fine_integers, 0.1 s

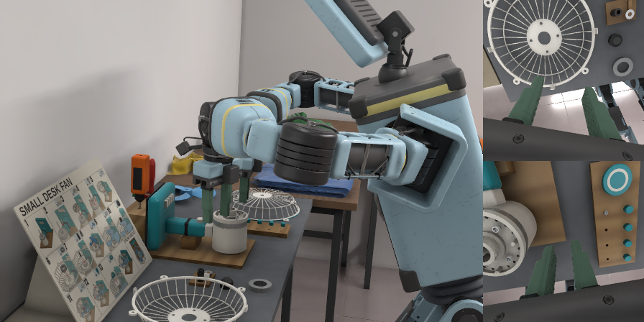R 454 -148 133, 1 -1 -100, 4 -100 1, 20. L 433 292 232, 0 0 -100, -43 -90 0, 48. Base. Camera 125 1689 734, 18 -95 -26, -98 -19 5
45388,-14832,13314,31327,604,108,1982,43328,29160,23186,30628,-6948,46,4808,0,0,0

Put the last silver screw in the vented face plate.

45619,-18011,10293,31104,-4363,90,1982,43325,29184,23178,30632,-6946,39,4808,-21,3,1
